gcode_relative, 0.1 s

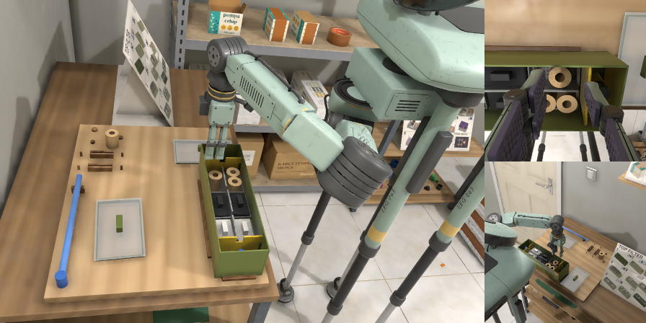R 558 -12 169, 1 0 -100, 0 -100 0, 40. Base. Camera 730 754 779, -24 -74 -63, -97 18 16

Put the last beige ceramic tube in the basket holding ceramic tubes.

G91 G1 X18.3 Y-13.3 Z2.7 A0.0 B-0.1 C0.6 S39.9
